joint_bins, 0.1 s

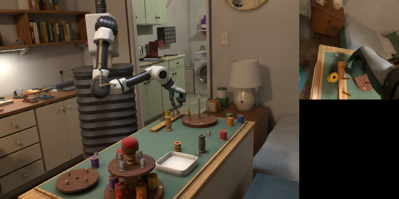R joints -17 23 125 26 -68 -4, 362 -255 76, -1 0 -100, 96 30 -1, 6, tips 15 32 124, 15 62 125, 7 43 74, -9 40 66, -21 39 59. Torso joints 446. Base. Camera 17 -1673 479, 13 96 -24, 99 -15 -7

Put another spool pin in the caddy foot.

128 127 127 127 129 127 17 128 128 128 128 128 128 128 128 128 128 128 128 128 128 128 128 128 128 128
